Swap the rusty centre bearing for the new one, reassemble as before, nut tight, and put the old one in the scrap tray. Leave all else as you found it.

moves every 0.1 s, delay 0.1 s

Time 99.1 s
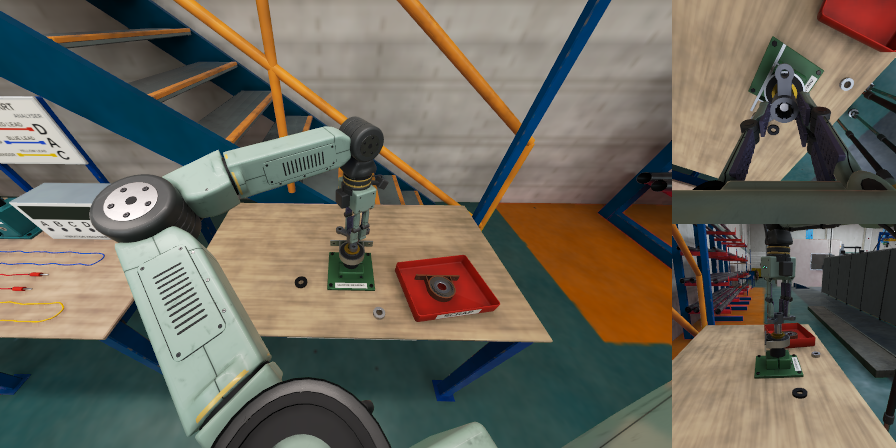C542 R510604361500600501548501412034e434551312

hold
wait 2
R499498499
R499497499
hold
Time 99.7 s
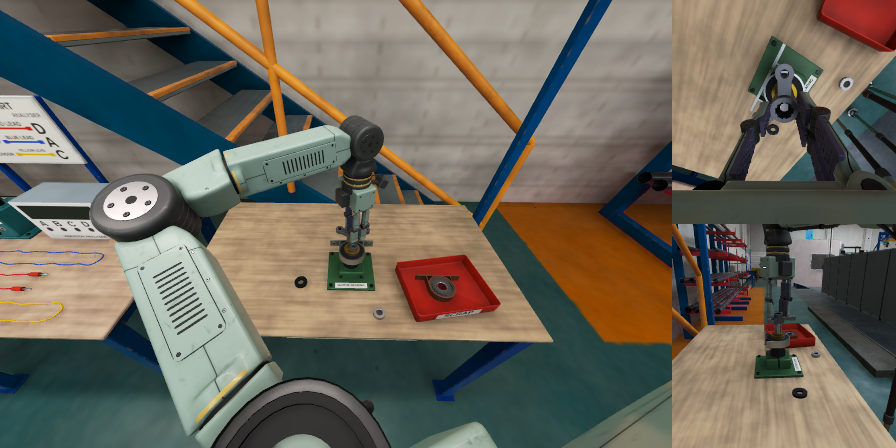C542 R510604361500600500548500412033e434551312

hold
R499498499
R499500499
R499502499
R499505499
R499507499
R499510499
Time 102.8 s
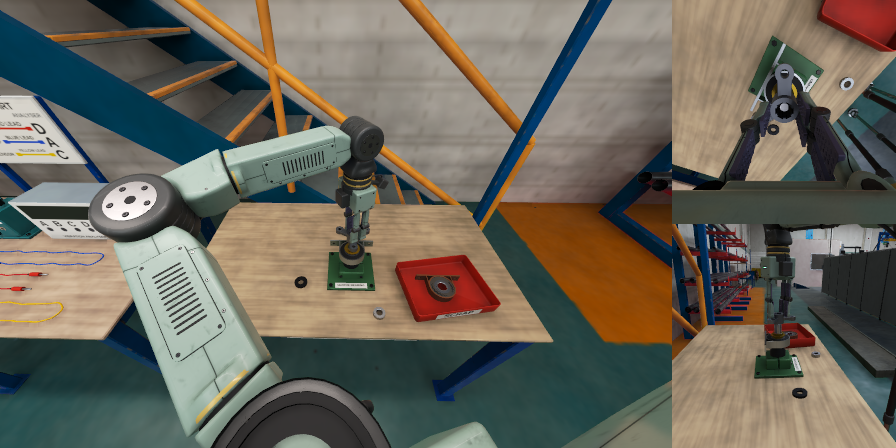C542 R510604361500600501548501412033e434551313

hold
R498502498
R497502499499500500500
hold
R497501499
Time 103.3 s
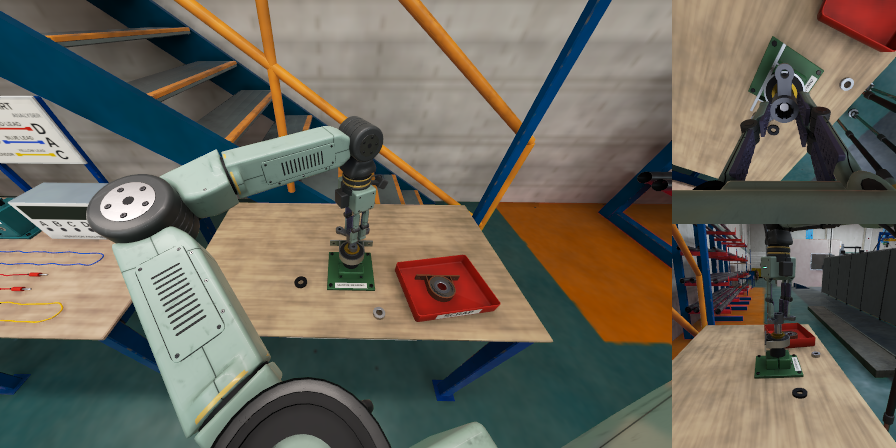C542 R509604361501600501548500412033e433551312

R498501500
R498502501
hold
R499502501
R500502502
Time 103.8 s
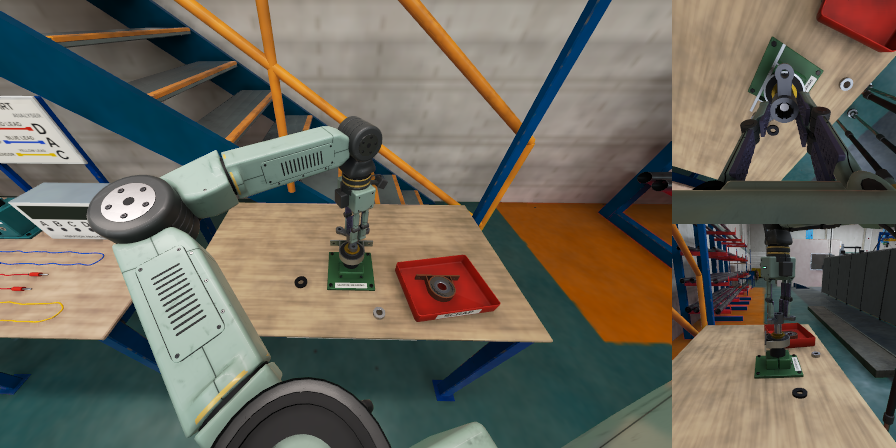C542 R510604361501600500548500412033e434552312

R500502501
R501501501
hold
R502502500
R503501499
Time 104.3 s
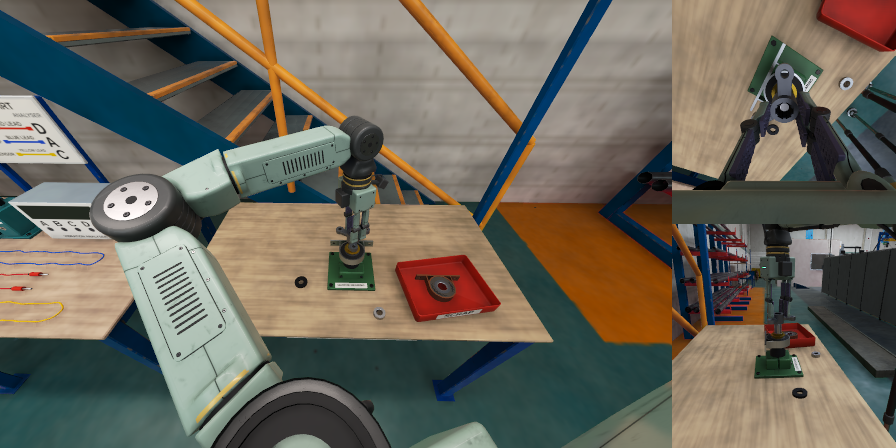C542 R510604361500600500548500412033e434551313

hold
R502502498
R502501497
hold
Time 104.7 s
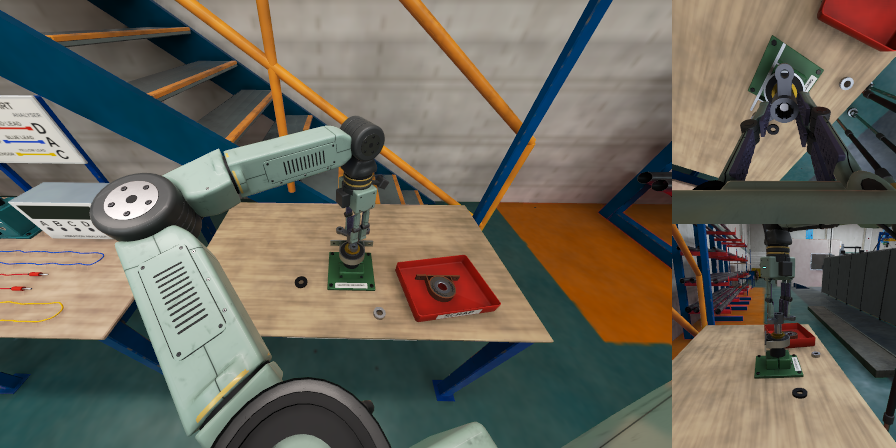C542 R510604361500600500548500412033e434551313

R502501496
R501501495
hold
R500501497
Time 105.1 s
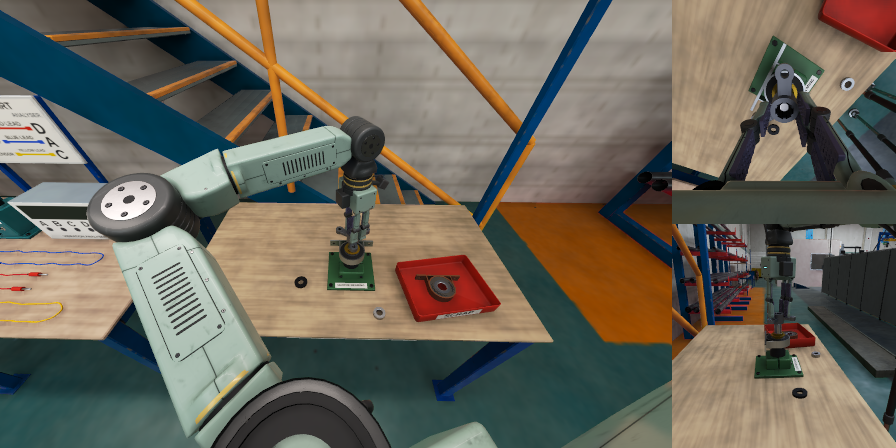C542 R510604361500600502548502412033e434551312

R500502498
R499502500
R499501501
R499502502
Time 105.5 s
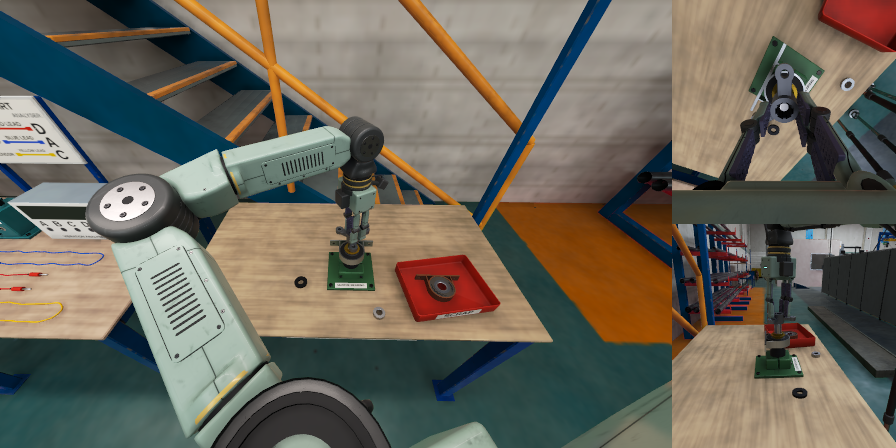C542 R510604361500600501548501412033e434551312

R500502502
hold
R500501502500499500500
hold
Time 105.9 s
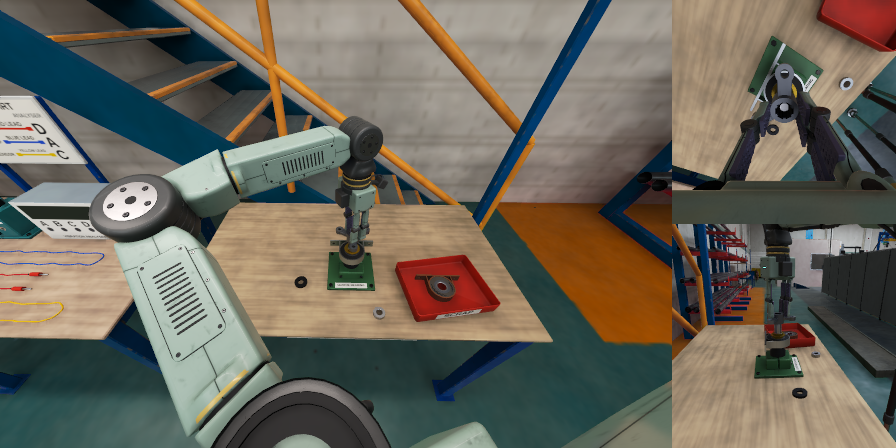C542 R510604361500600500548500412033e434551313

R499502502
R498501503
R498501504
R499502505
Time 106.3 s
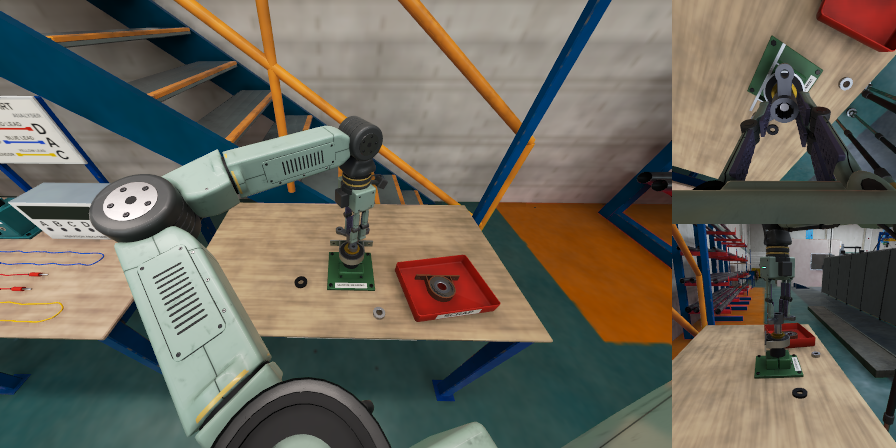C542 R509604361500600499548499412033e434551313

R498502505
R500499500500500500500
hold
hold
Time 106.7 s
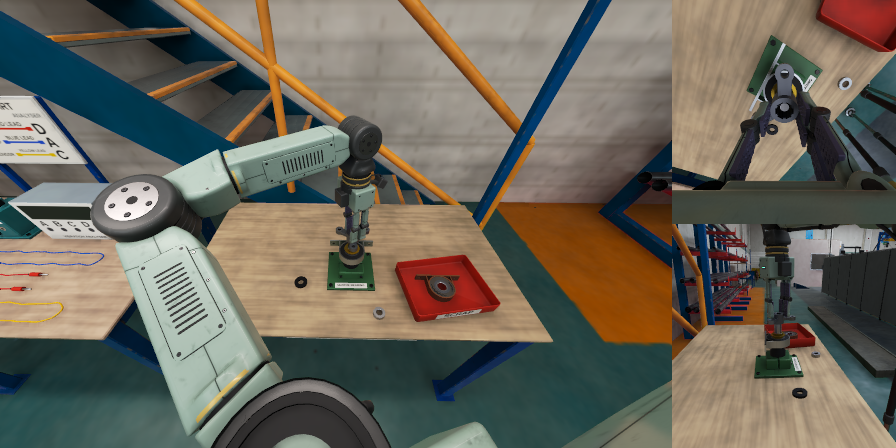C542 R510604361501600499548499412033e434551313

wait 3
R500501501501500500500
R500504501502501500500
R500506501
R499508501
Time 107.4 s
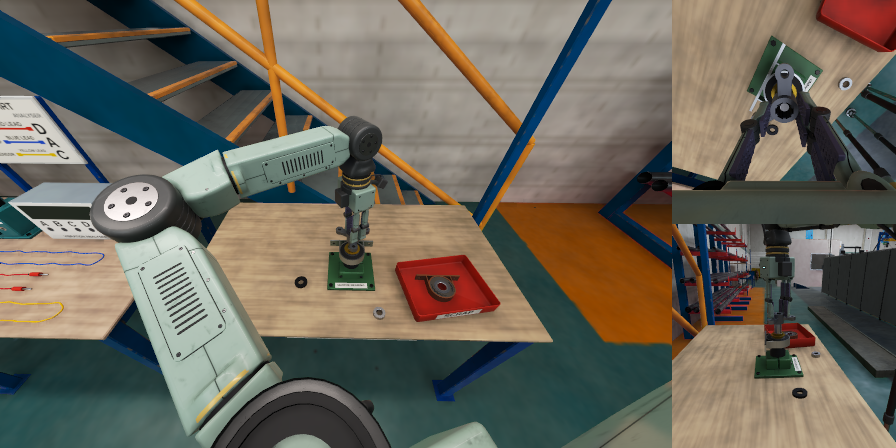C542 R510604362501600500548500412033e434552313

R499511501
R499513501500500501500
R500515501
R500500501500500500500
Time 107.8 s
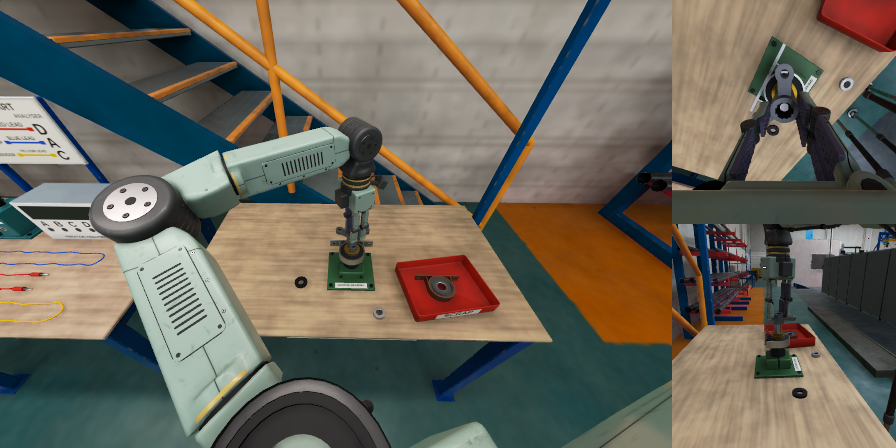C542 R510604362500600500548500412033e434552313

hold
hold
hold
hold
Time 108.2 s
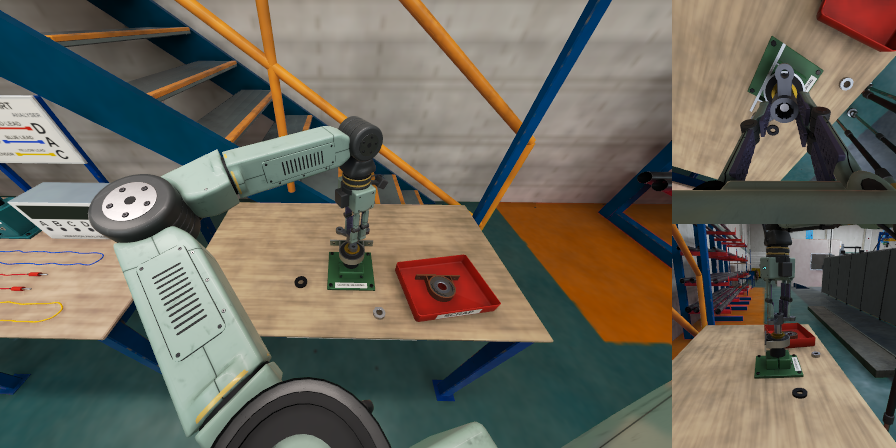C542 R510604361500600500548500412033e434552313

hold
hold
R500500501
R500501501
hold
R500502501
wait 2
R499502501
hold
R501501502
R501502501
hold
R500501500
hold
R500502500
R500502499
R499501499
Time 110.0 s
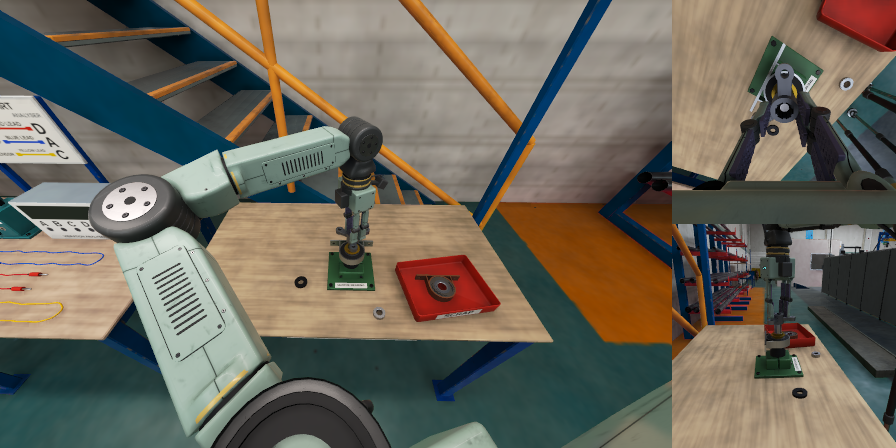C542 R510604361500600500548500412033e434551313

R498501500
R498502501500500501500
hold
hold
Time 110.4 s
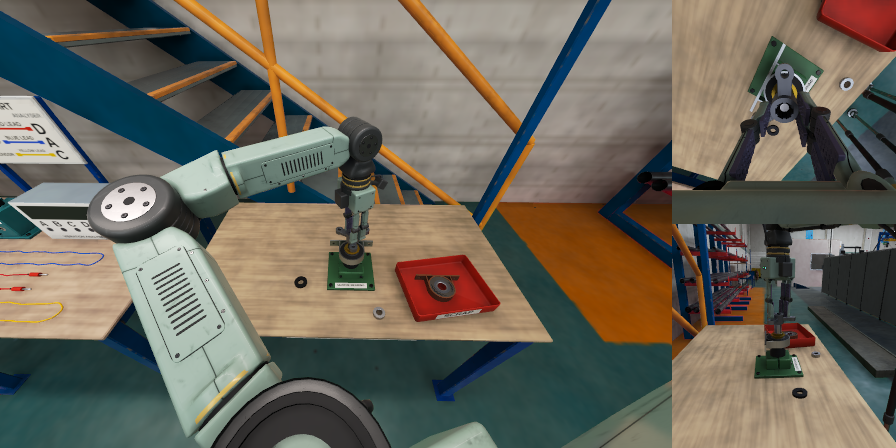C542 R509604361500600500548500412033e434551313

R498501502
R498502503
R499502503
hold
R500501504
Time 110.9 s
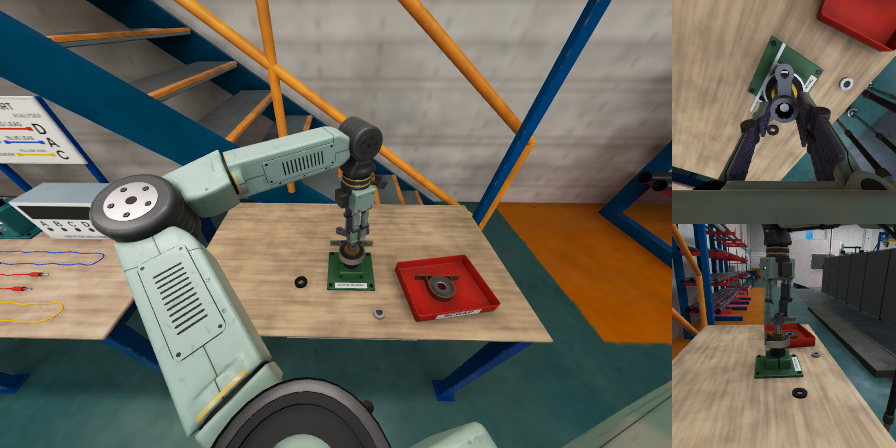C542 R510604362500600500548500412033e434551313

R500502503
R501502503
R501501502
R501501500
R501501499
R501502498501501500500
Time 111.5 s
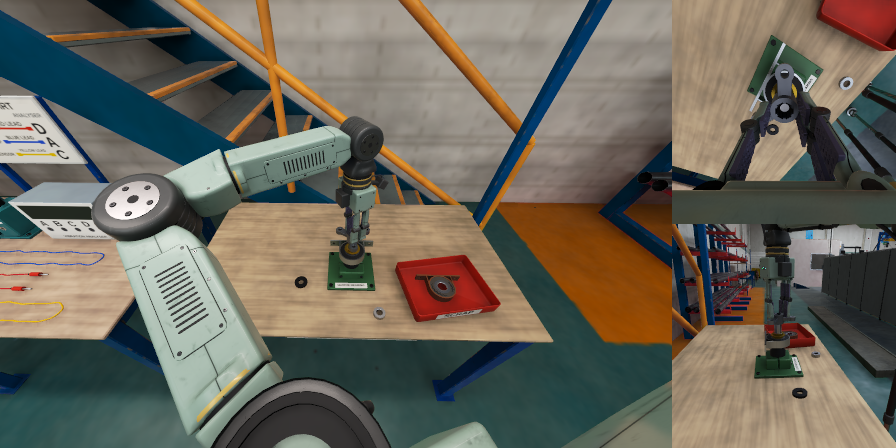C542 R510604361500600499548500412033e434551313

R500501498
hold
hold
R501502497
R500502496
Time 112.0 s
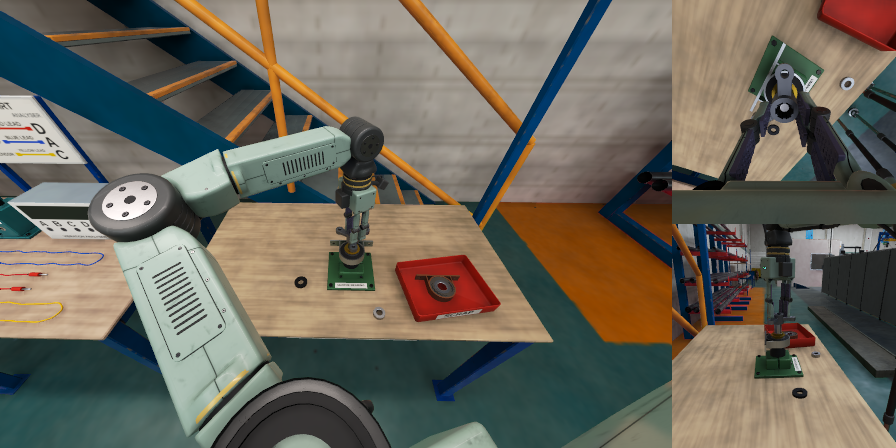C542 R510604361500600500547501412033e434551313

R500501496
R499501496
R499502495
R498502494
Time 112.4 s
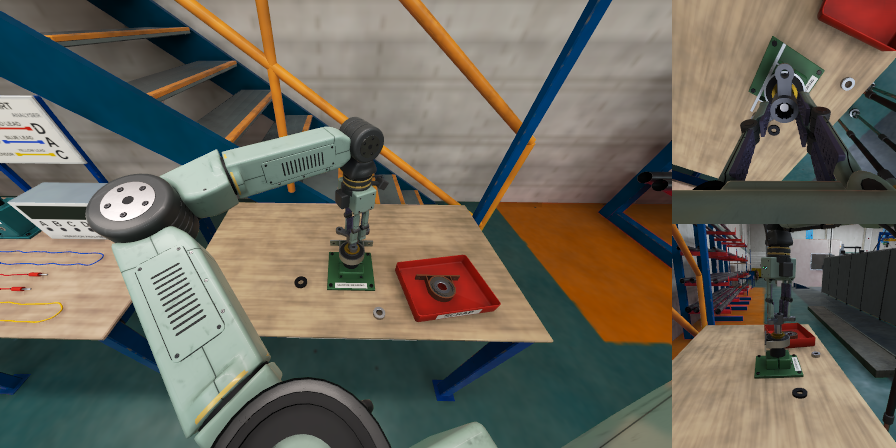C542 R510604361500600501547501412033e433551312

R500498500500500500500
hold
hold
hold
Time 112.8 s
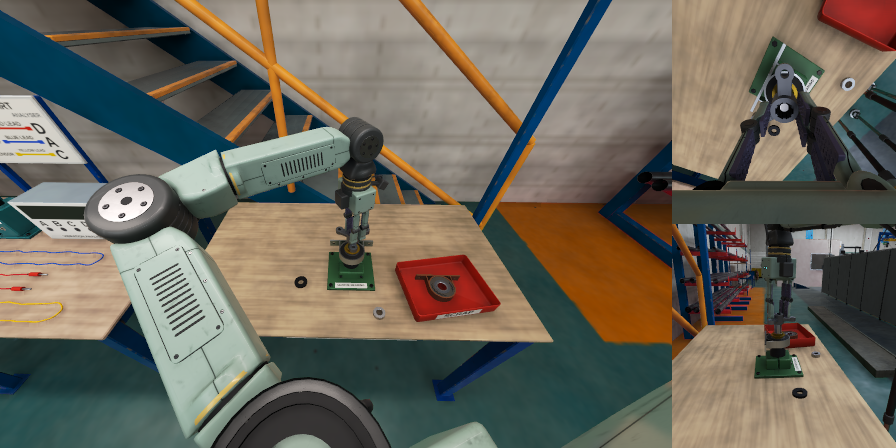C542 R510604361500600502547501412033e434551312

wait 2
R500500500499500500500
R500502499498499500500
R500505499
R500507499
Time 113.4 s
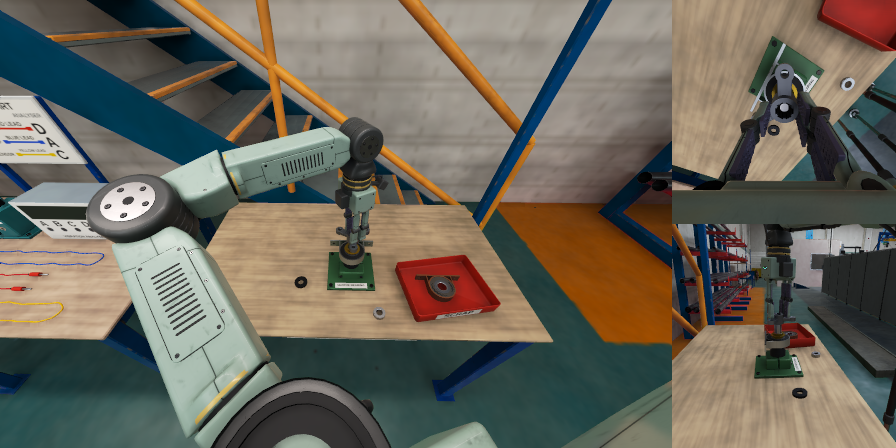C542 R510604361500600501547501412033e434551312

R500509499
R500511499
R500514499
R500516499
R500500501499500500500
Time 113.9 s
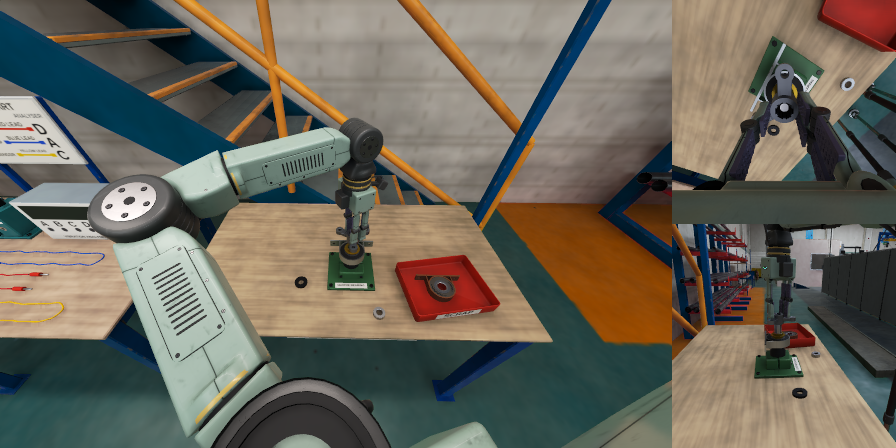C542 R510605362500600501548501412033e434552313

hold
R500498500
hold
hold
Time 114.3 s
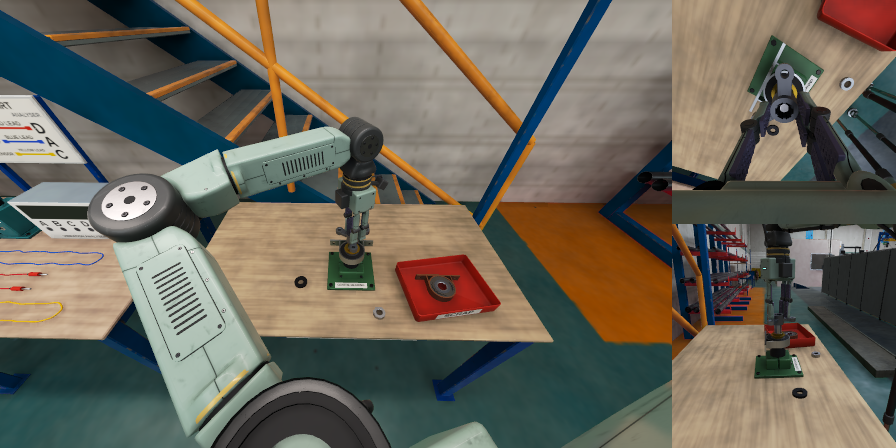C542 R510604361500600500548500412033e434551312

hold
R500499500500500500500
R500501499
R500504499
R500506499
R500509499
R500511499
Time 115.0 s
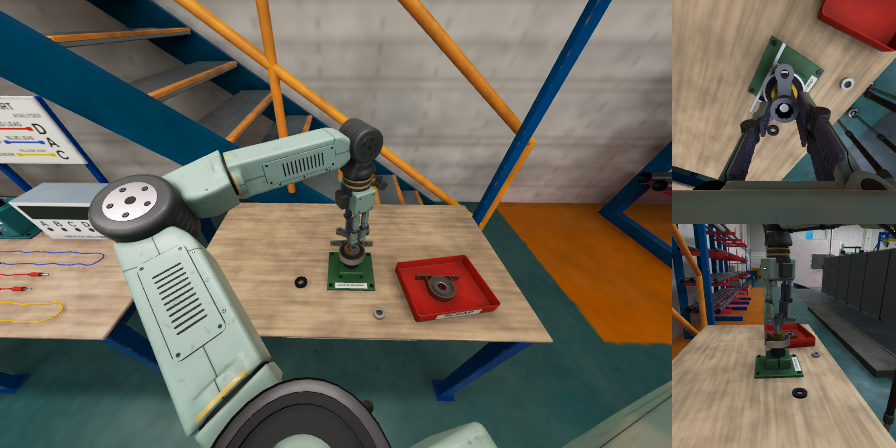C542 R510605361500600501548501412033e434551313

R500514499
R500516500
R500518500
R500520500
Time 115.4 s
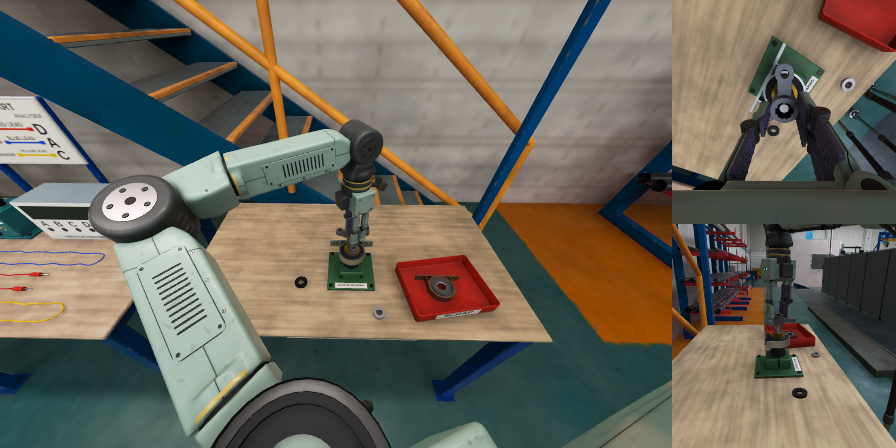C542 R510605362500600501548501412033e434552313

R500520500
R500520499
R500520499
R500521500
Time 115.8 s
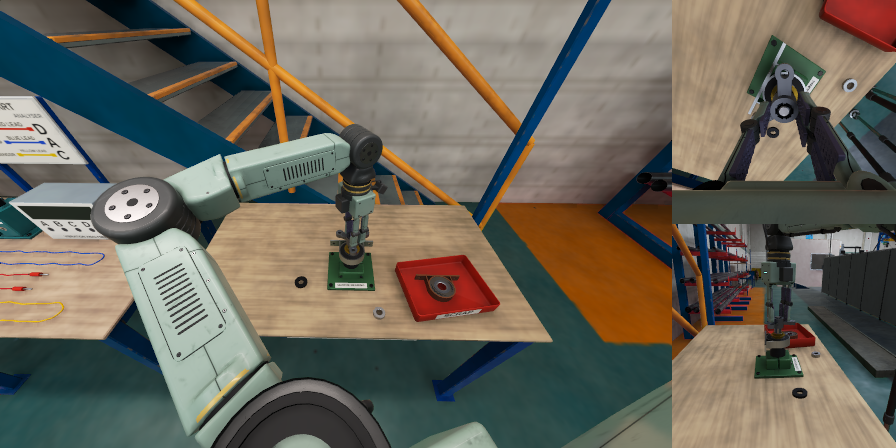C542 R510608362500600501548501412033e434553313

R500521500
R500521500
R500520499
R500520499
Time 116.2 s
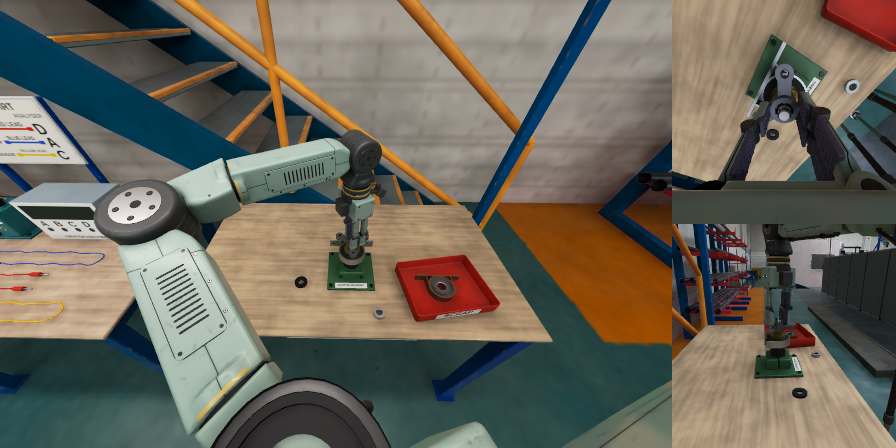C542 R510610362500600501548501412033e433554314

R500520499
R500521499
R500521499
R500500501499500500500
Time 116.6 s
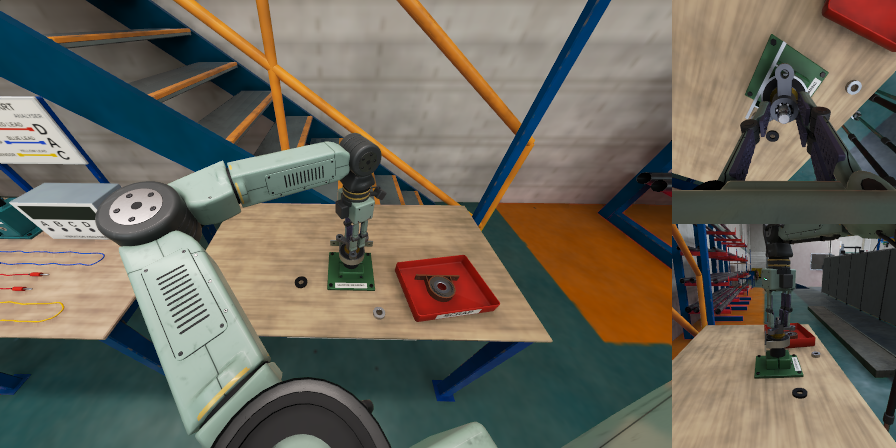C542 R510612362500600502548501412033e433555314

hold
R500500500
hold
hold
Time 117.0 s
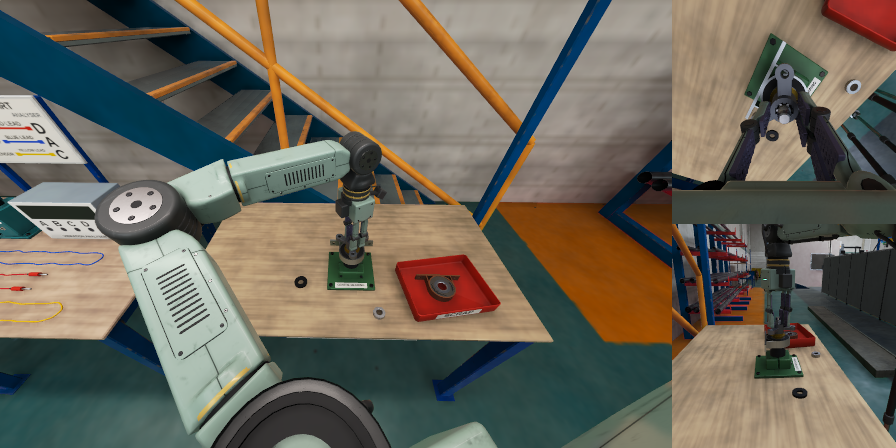C542 R510611361500600500548501412033e433554313

hold
R500499500
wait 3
R500500500500500500510
R500500500500500500508
hold
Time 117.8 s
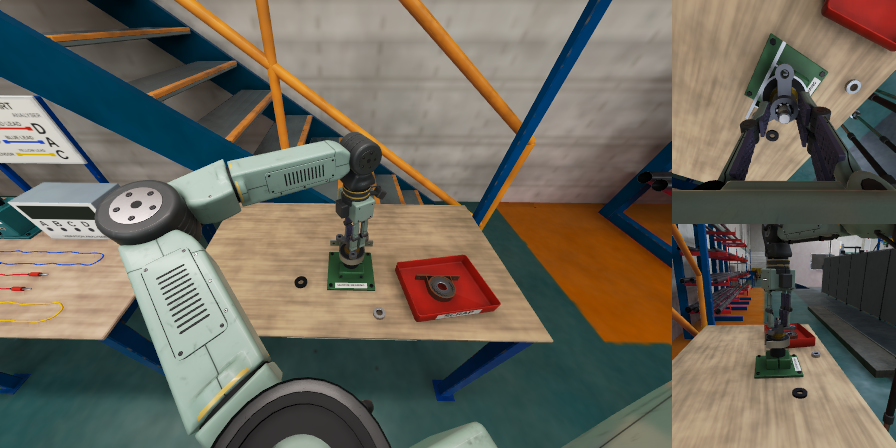C542 R510611361500600500548501412039e433554313

hold
R500500500500500500507
R500495500499500500500
R500488499
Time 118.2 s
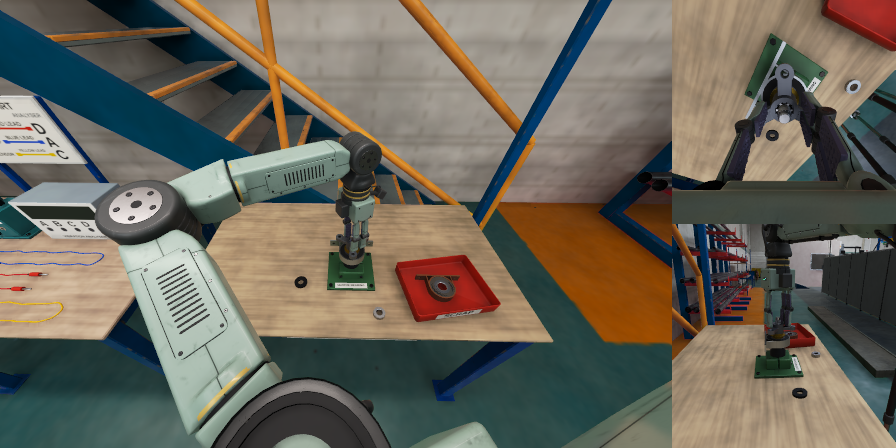C542 R510610361500600500548500412049e434554313

R500482499
R499478500
R494478499500499500500
R488481497500498500503
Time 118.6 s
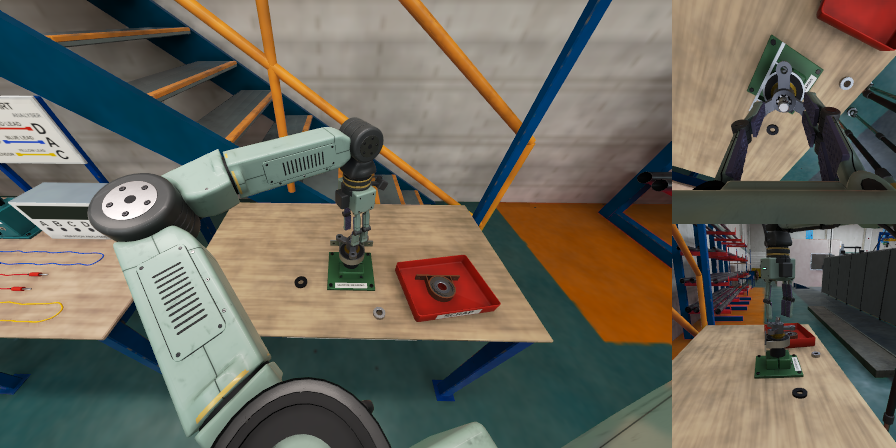C542 R509602361500600500548500412049e434550312

R476491493500495500500
R466502490500493500506
R457512488500492500500
R457520488500492500500
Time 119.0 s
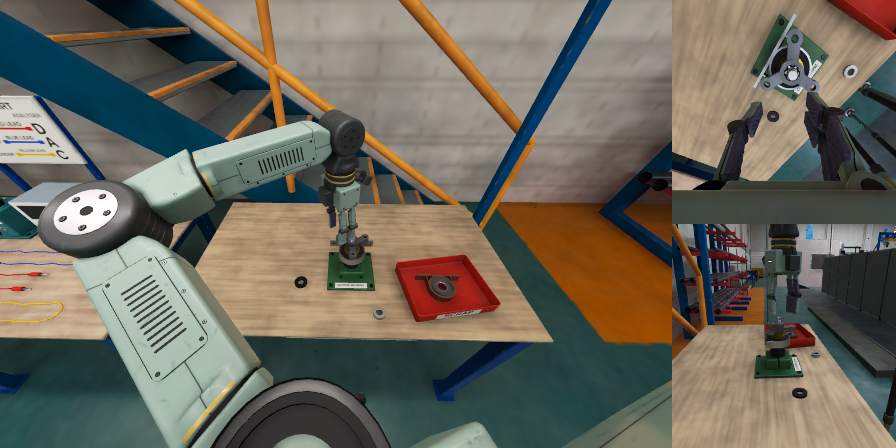C542 R498601358500600500555500416055e428549305

R458526488499492500500
R460531488499493500500
R465534489500494500500
R469536491500494501503
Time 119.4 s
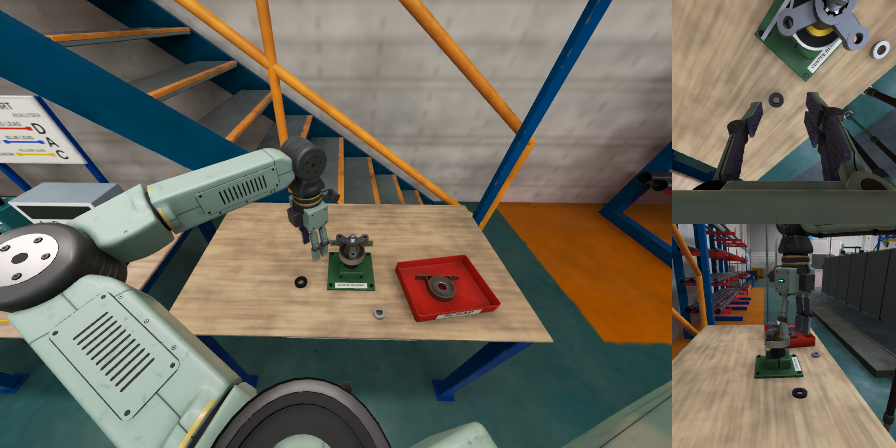C542 R479614352500600500564500423055e414557289

R476536493500495501500
R484535495500497500500
R491530498500498500500
R495525499
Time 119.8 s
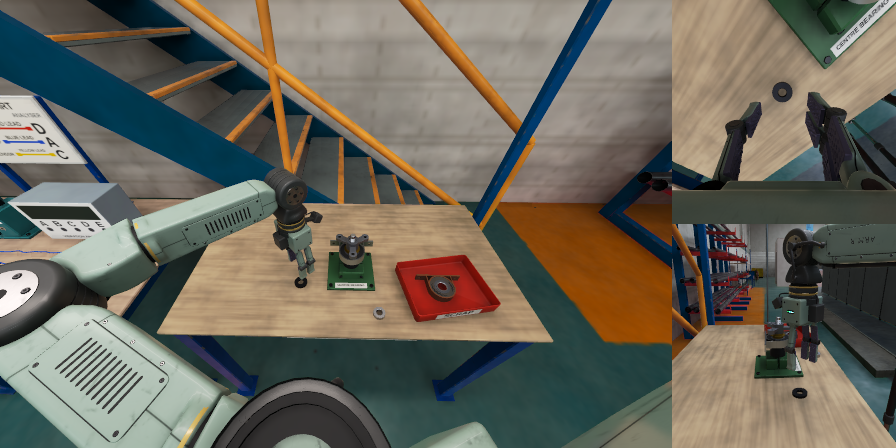C542 R472627350500600500568500427058e411562284

R498519499
R500513499
R500507500
hold
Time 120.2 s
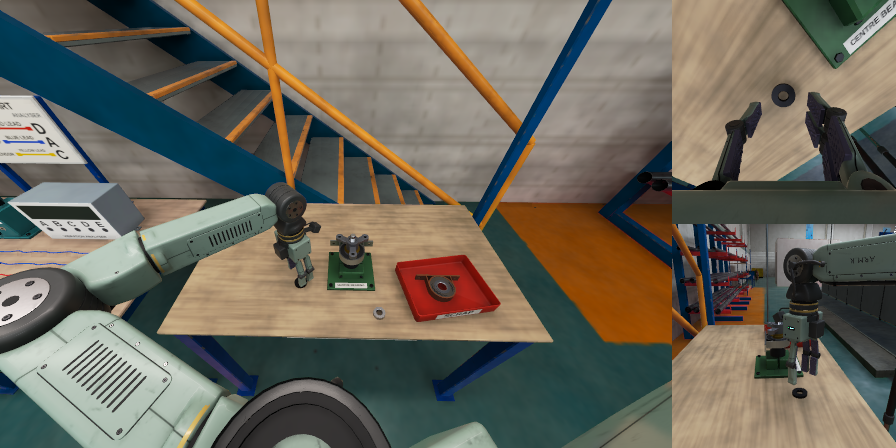C542 R471634350500600500568500427058e410567284

hold
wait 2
R500508500
R500517501
R501521501
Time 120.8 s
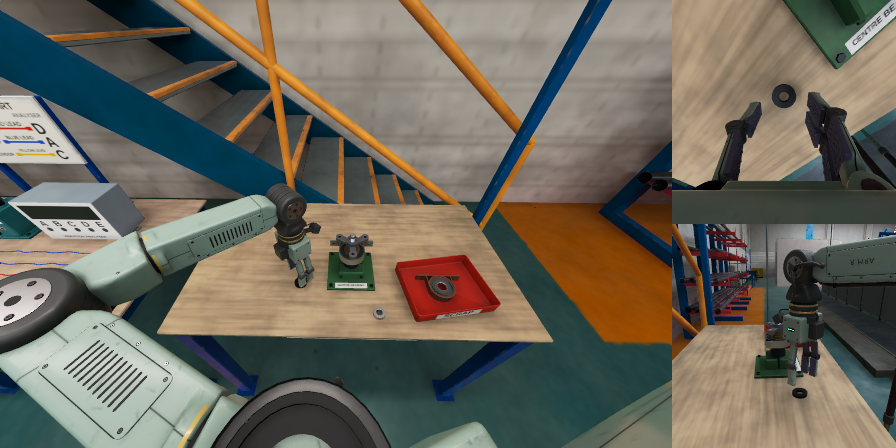C542 R471637350500600500568500427058e410568285

R500519501e498514500
R500515500e499513501
R500511500500500500471e499507500
R500506500
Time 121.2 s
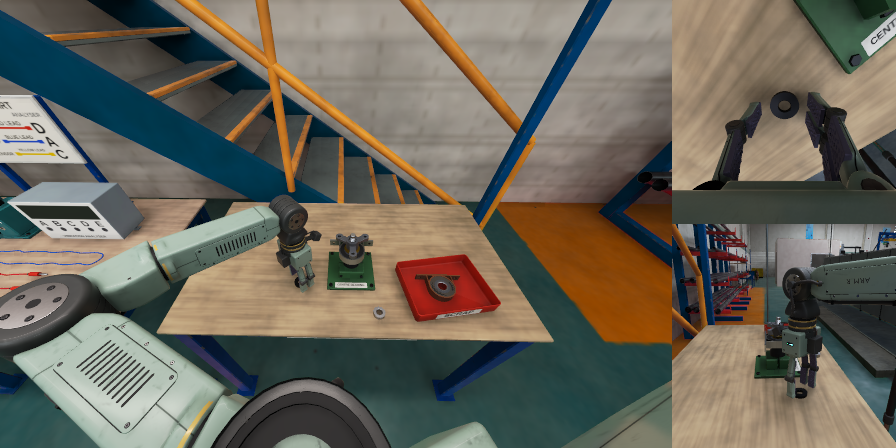C542 R471644350500600499568500427058e410573285

R500503500
hold
hold
hold
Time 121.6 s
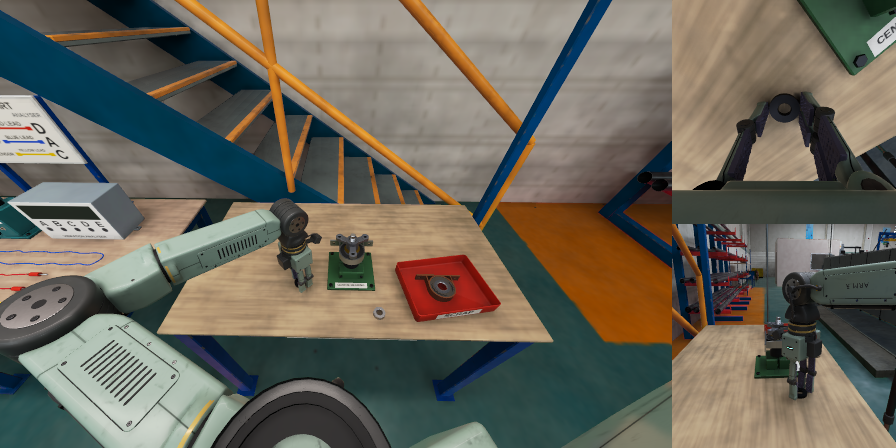C542 R471645350500600500568500427037e410573285

hold
hold
R500488500
R501475500
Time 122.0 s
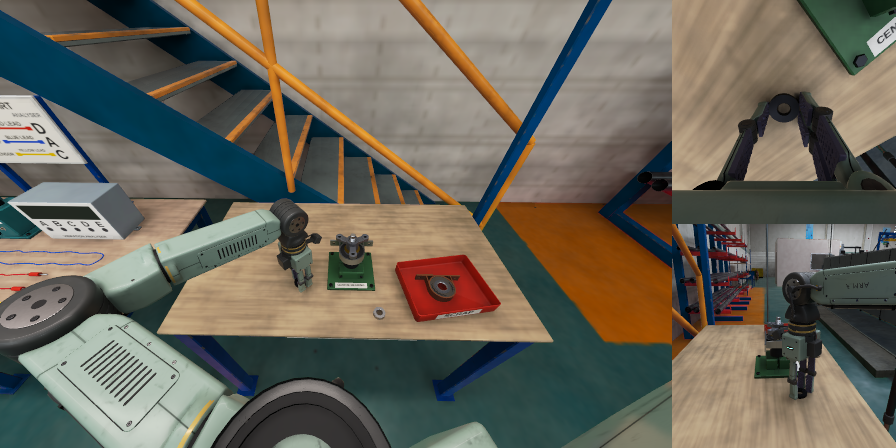C542 R471645350500600500568500427037e410573285

R503459501500498500500
R506451501500496500500
R510445503500493500500
R514446504500491500500
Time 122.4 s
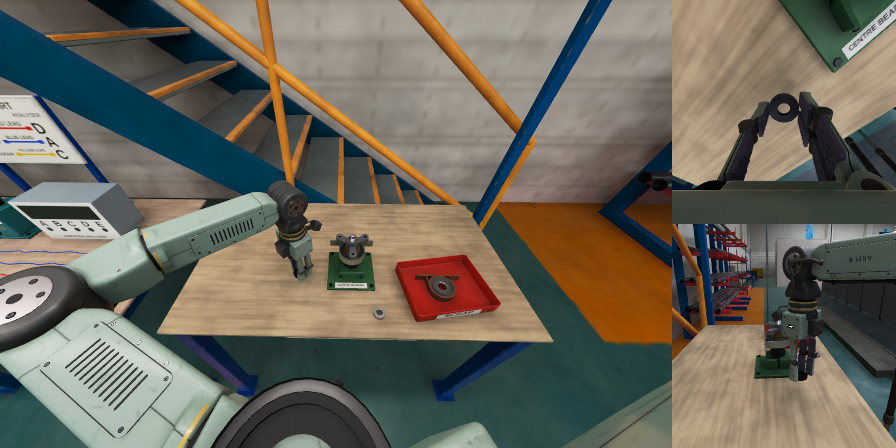C542 R472630351500600500570500429037e410565285

R520449506500487500500
R525456508500484500500
R529464509500481500500
R530473509500480500500
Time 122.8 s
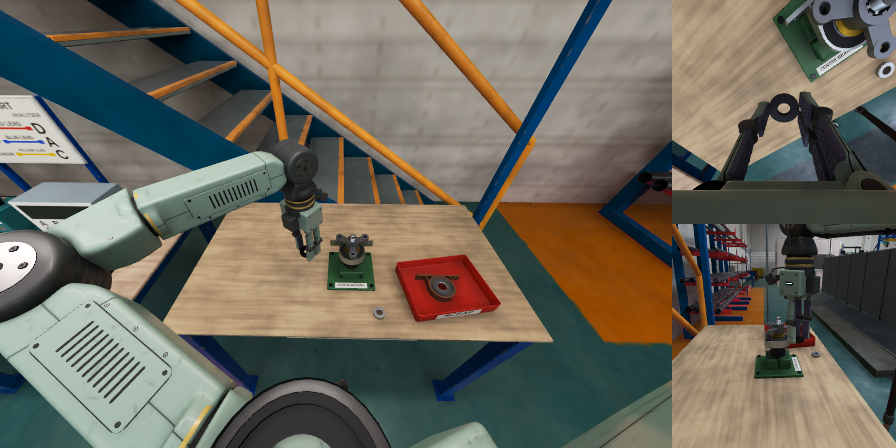C542 R480609353500600500582500442037e416553289

R530482508500481500500
R530488509500481500500e518495523
R530493509500481500500e516506526
R529497509500481500500e517503524
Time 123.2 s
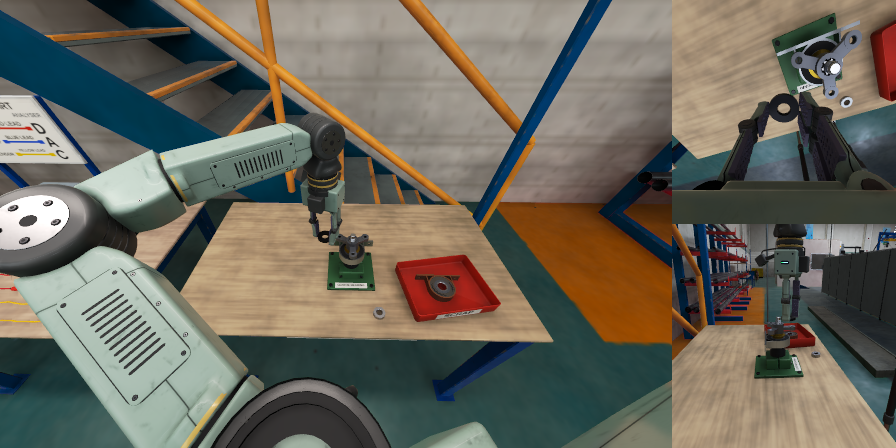C542 R494600357500600500596500471037e426547301

R527500507500482500500
R524502506500484500500
R520503506500487500500e512504515
R516503505500490500500e508513515
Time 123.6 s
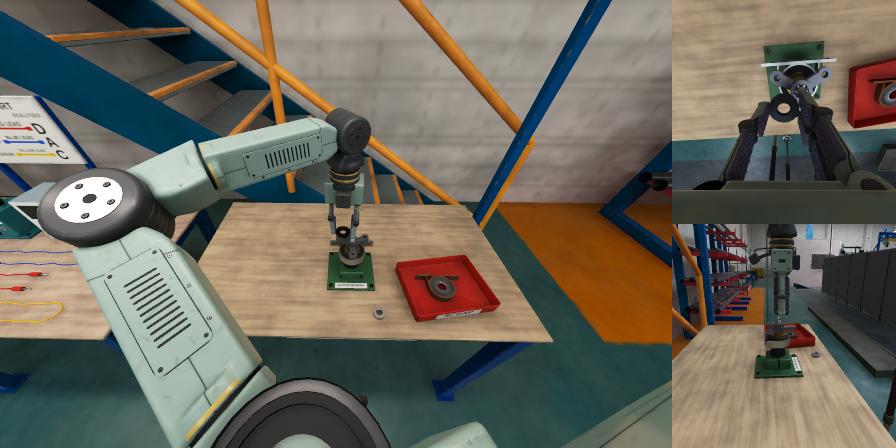C542 R505600360499600499600501495037e433546309

R512503504501493499500e505510510
R508502502501495500500e504504506
R504501501500497500500
hold
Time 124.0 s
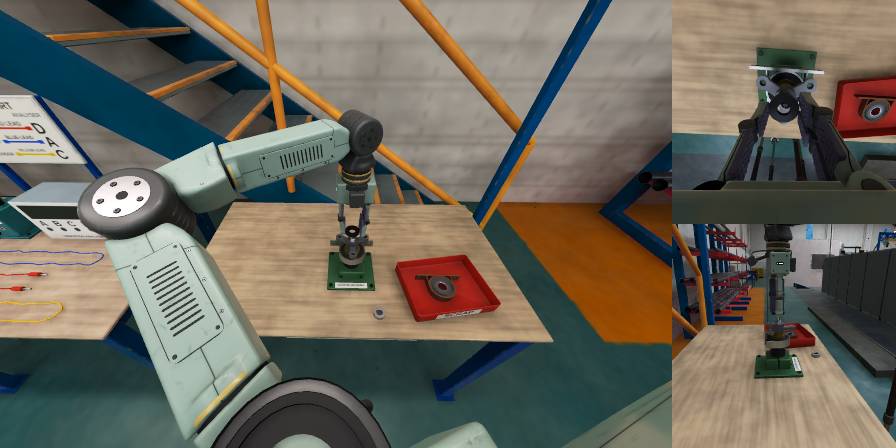C542 R510601361500600500600500505037e435549312

hold
hold
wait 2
R500501499
R500502499
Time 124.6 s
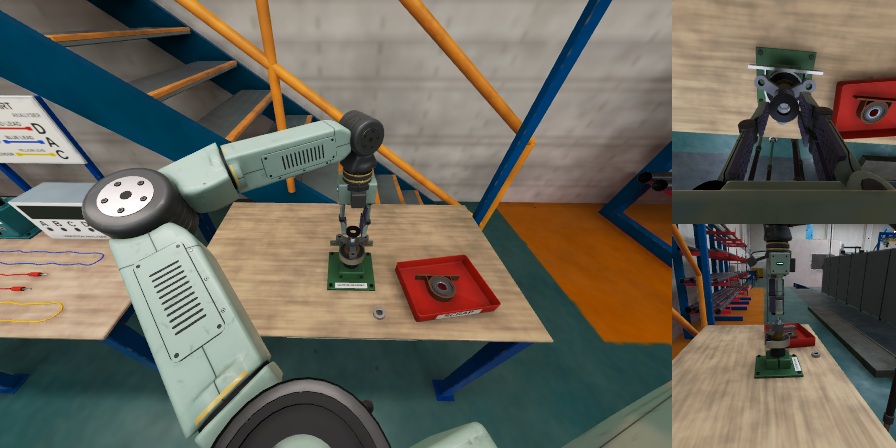C542 R510601361500600500600500505037e435549312

R500503500
R500504500
R500505500
R500505500
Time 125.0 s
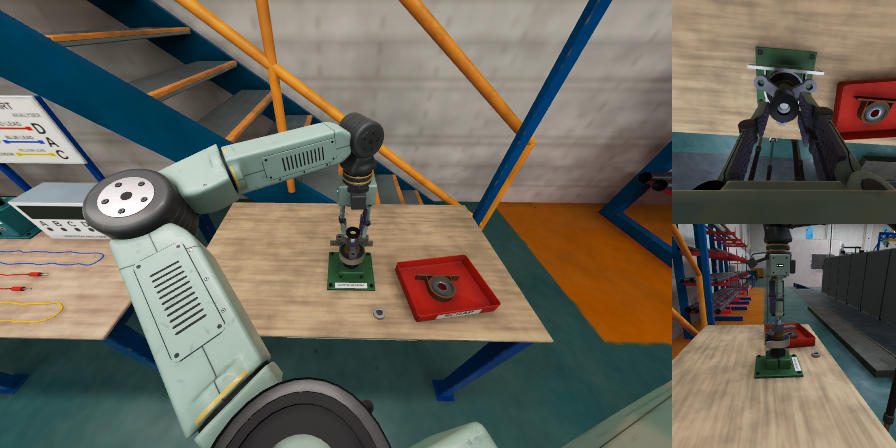C542 R510603361500600500600500505037e434549312

R500505500
R500505500
R500505500
R500505500
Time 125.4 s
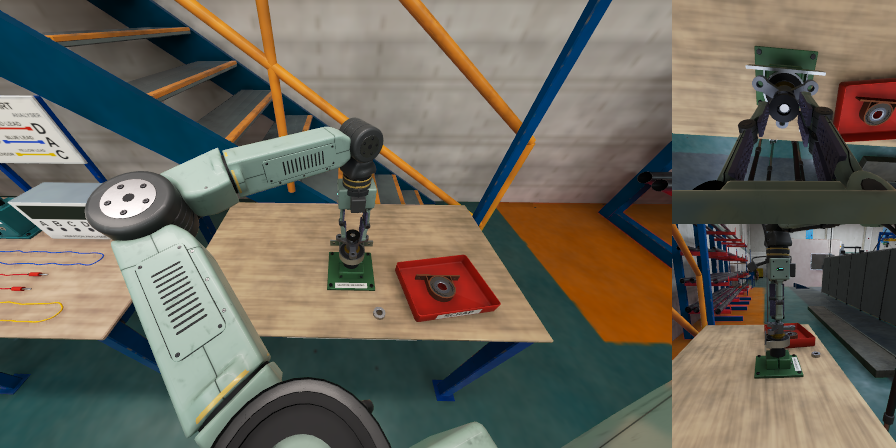C542 R510605361500600500600500505037e434550312

R500505500
R500505500
R500504500
R500504500
